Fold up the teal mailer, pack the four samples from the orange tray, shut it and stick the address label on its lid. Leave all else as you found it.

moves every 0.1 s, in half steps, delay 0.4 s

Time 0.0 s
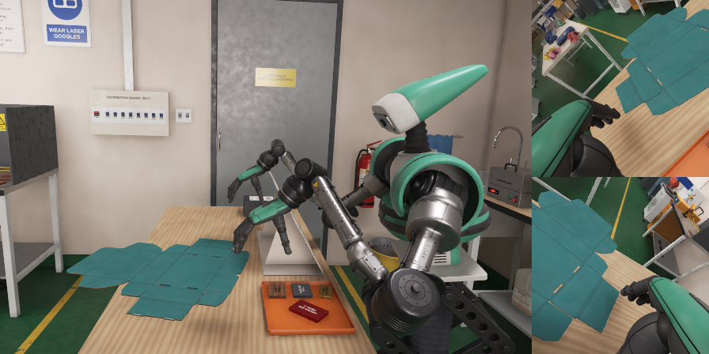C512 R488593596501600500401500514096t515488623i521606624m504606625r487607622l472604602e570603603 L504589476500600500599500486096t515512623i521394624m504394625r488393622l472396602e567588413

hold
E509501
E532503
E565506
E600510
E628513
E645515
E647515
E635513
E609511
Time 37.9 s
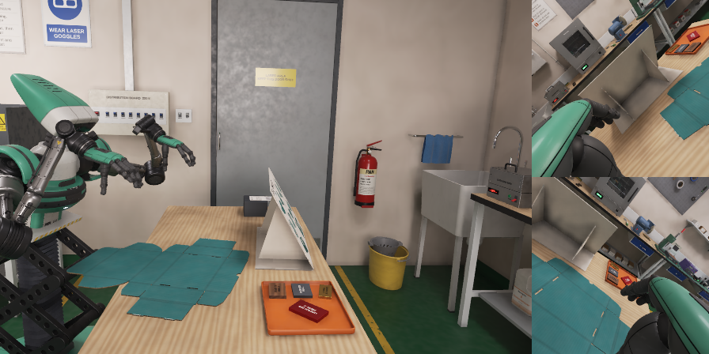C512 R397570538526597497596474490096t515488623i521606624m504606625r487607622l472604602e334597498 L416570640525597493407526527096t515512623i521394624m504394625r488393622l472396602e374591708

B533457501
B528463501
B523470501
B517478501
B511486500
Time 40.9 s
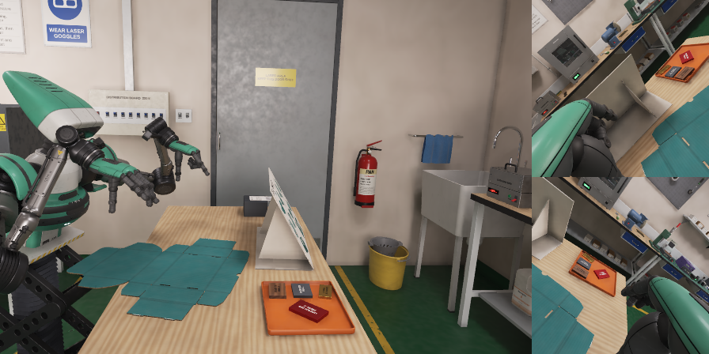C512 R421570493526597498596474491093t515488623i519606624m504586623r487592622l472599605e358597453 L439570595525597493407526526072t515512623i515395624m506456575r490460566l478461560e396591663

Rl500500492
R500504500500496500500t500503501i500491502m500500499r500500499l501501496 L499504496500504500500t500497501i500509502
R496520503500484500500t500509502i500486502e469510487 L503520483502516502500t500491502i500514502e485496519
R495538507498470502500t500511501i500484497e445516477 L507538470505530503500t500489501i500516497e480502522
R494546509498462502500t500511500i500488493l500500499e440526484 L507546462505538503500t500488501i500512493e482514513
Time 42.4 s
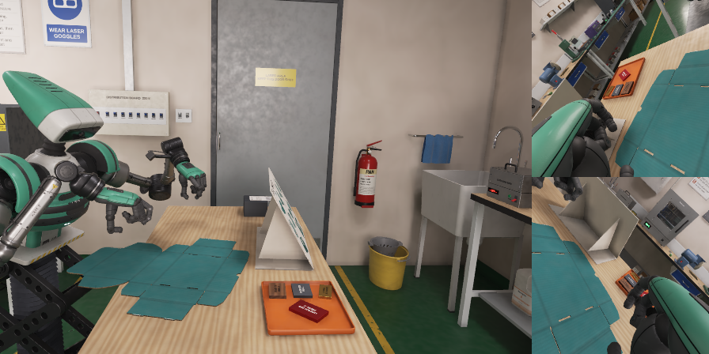C512 R419589497521597509587477543030t516516608i516578608m506544574r490540566l478539560e341609452 L442589579515598490434518573030t516484608i516422608m506456575r490460566l478461560e392598663

R496548509498462502500m500500501r500500501l500500501 L509548460505540503500t500498499i500503500m500501500r500501500l500500499
R497548509498462502500t500495500l500500501 L509548460505540503500t500504500i499496501m500500502r500500502l500500501
R498548511498462502500 L507546460505538503500
R496546511498460502500 L507546460504538501500
R496546511498460502500 L507548460504538501500i500499500
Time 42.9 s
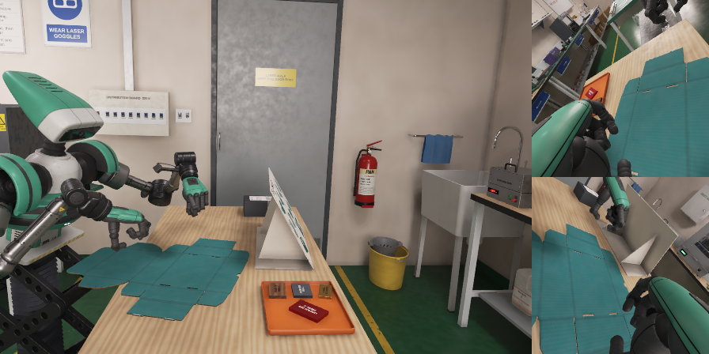C512 R417601499516598513568479570022t516521606i517573607m506544573r490540565l479539559e337614455 L444602568508599490461512591022t516479606i517427607m506456573r490460565l479461559e395603656

R496548509498462502500 L507550458505538503500
R497552509498462502500 L507552460505538503500
R497562509498466502500 L507560462503534504500
R497570509500472502500 L505566471502528502500
R497572505500484502500 L503572481502518502500
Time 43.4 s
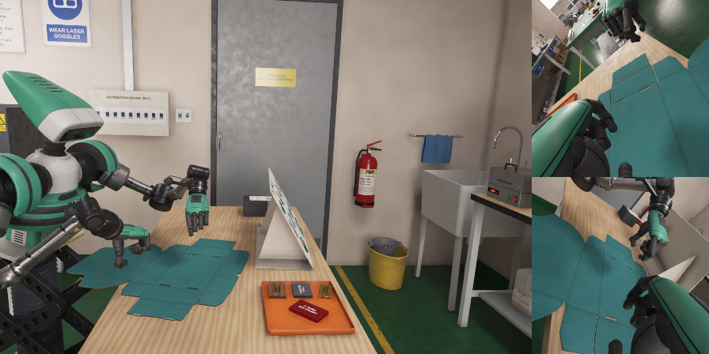C512 R416614502509598516541482589027t516518606i516576608m506544574r490540566l478539560e337616457 L446614558503600492494508600027t516482606i516424607m506456575r490460566l478461559e399605646

R498562502e484518515 L501564494
R500538500 L500540500
R500514500
hold
hold
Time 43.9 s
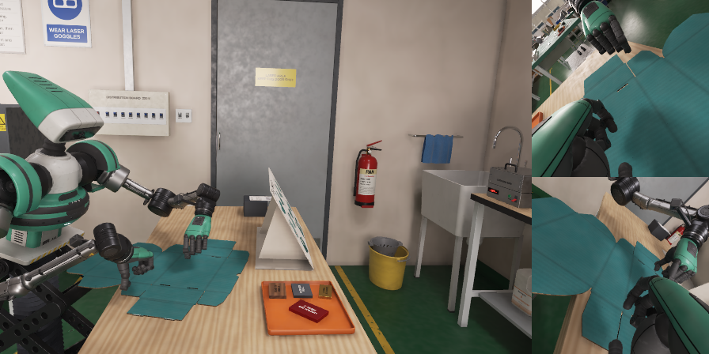C512 R416630504503598517520482596027t516518606i516576608m506544574r490540566l478539560e338619459 L447630551498600495518505598027t516482606i516424607m506456575r490460566l478461559e402607635

hold
hold
hold
R500498500
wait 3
L498504500
L498508500
L500514500
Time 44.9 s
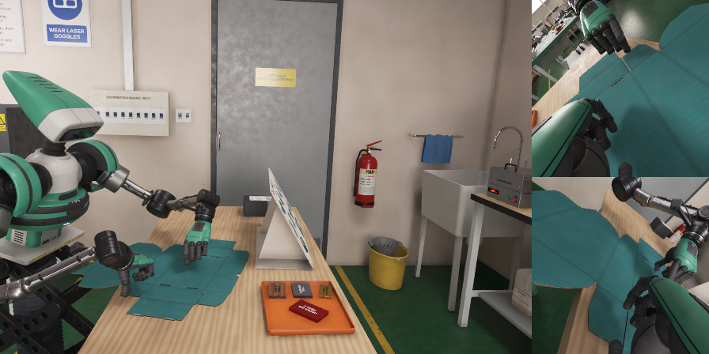C512 R416634504503598517520483596027t516518606i516576608m506544574r490540566l478539560e337620461 L447633551499600495517505598027t516482606i516424607m506456575r490460566l478461559e401609635

L500514500
L500514500
L498514500
L498514500
L498518500
L500522500500500500500
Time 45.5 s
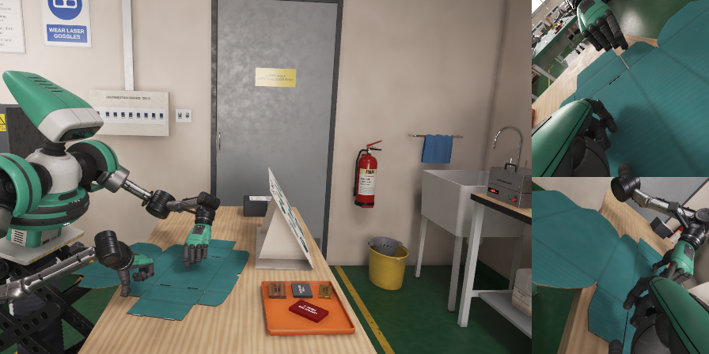C512 R416634504503598517520483596027t516518606i516576608m506544574r490540566l478539560e337620461 L447636551498600495517505598027t516482606i516424607m506456575r490460566l478461559e400610635

L500524500
L500526498t501501501
hold
hold
hold
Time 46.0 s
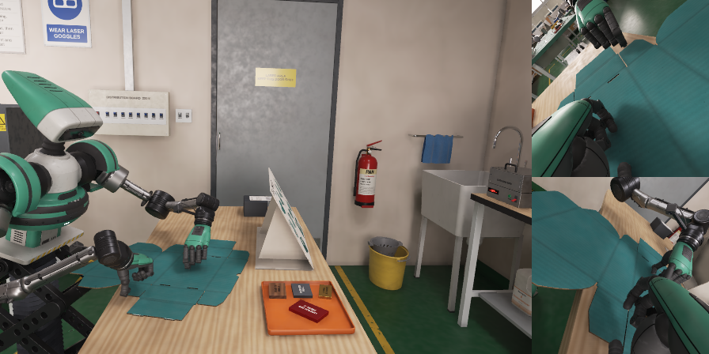C512 R415633504503598517520483596027t516518606i516576608m506544574r490540566l478539560e337620461 L447637551500600495517505598026t516481606i516424607m506456575r490460566l478461559e400610635

R504502499 L498528498
R504508499
R504512499 Lt500502501
R504514497
R504512497
R504512499
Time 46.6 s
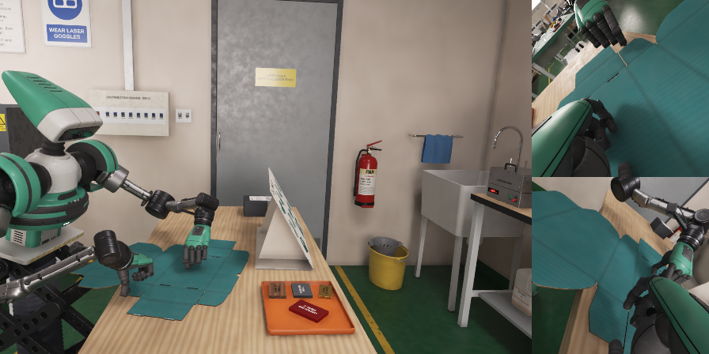C512 R415634504503598517520483596027t516518606i516576608m506544574r490540566l478539560e337620461 L447637551501600496517504598026t516481606i516424607m506456575r490460566l478461559e400610635

R502514500
R502514500
R504514497
R504514499
R504502499 Lt501502502
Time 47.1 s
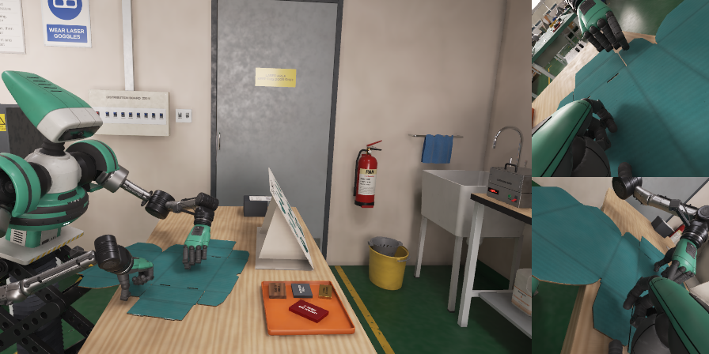C512 R415637504503598517520482596027t516518606i516576608m506544574r490540566l478539560e336621461 L447637551501600496517504598027t516482606i516424607m506456575r490460566l478461559e400610635

hold
Rt500499501
hold
hold
hold
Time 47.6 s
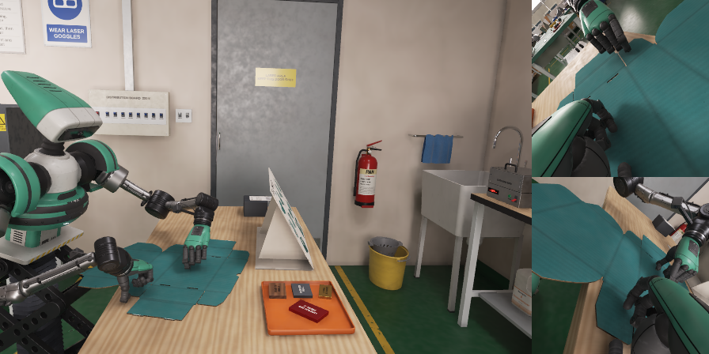C512 R415638504504599517520483596027t516518606i516576608m506544574r490540566l478539560e335621461 L447637551501600496517504598027t516482606i516424607m506456575r490460566l478461559e400610635

R506506497500500500500 Lt501503502
R506508499
R507508505
R506508513
R508508519502500500500 Lt502502502
R508508521
R507508515
Rt500502500
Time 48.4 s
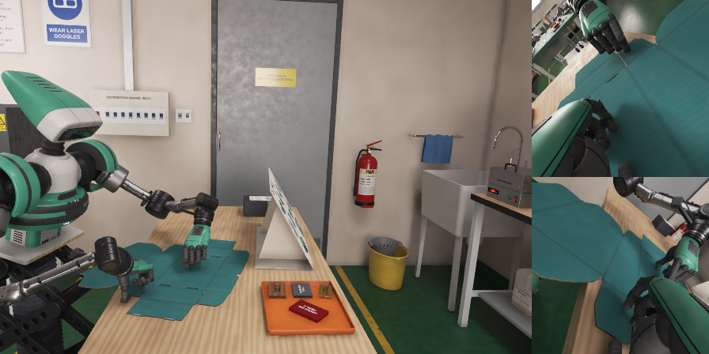C512 R416638504504599516521483596027t517518607i516576608m506544574r490540566l478539560e336621462 L447637551501600496517504598027t516482606i516424607m506456575r490460566l478461559e400610635

Rt500503499
Rt500504499
hold
R504502509t500505499
R506490509t500505498
R506476511t500506498
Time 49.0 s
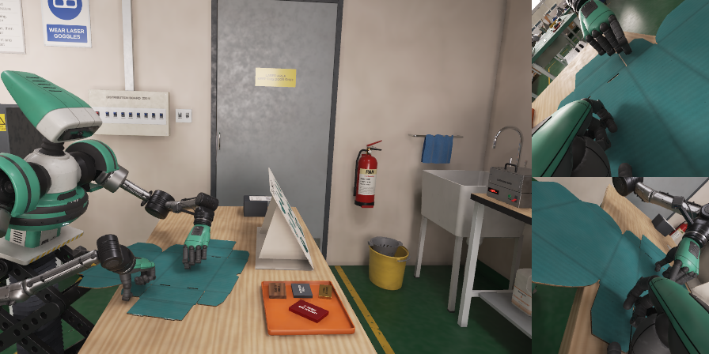C512 R416638506504599516521484596030t516515607i516576608m506544574r490540566l478539560e336622462 L447637551501600496517504598027t516482606i516424607m506456575r490460566l478461559e400610635

R507462515t499507497
R507454525
R508450535t498508497
R511454551t498507497
R514462565t498507497
R516476576
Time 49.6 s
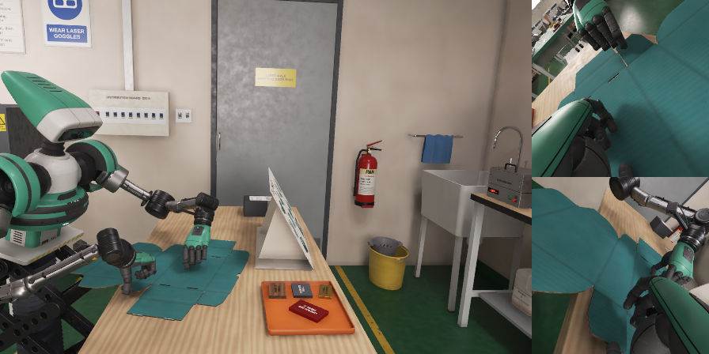C512 R417632507504599516521483596029t517516608i516576608m506544574r490540566l478539560e338621462 L447637551501600496517503598027t516482607i516424607m506456575r490460566l478461559e400610635

R519494584t498503499 L500530500
R519512580t499499501
R517528572t499496502 Lt503502502
R515536560t500495502
R512540547t500496502
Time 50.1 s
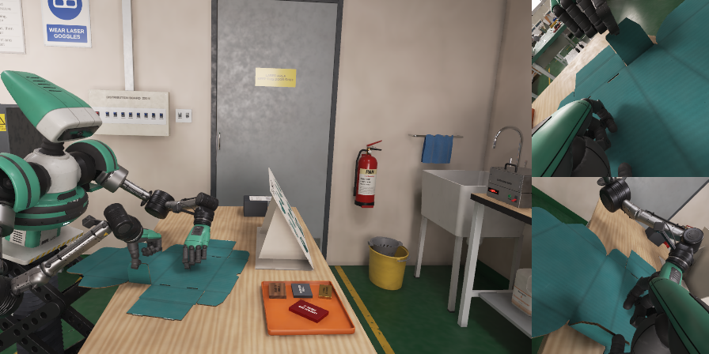C512 R418620520504599516521483596021t516524603i516576608m506544574r490540566l478539560e347619464 L447637551501600496517504598027t516482606i516424607m506456575r490460566l478461559e400610635

R506544533t500496502
R501546528
R500544520t501498501
R502540510 Lt501503502
R502514498t501499500
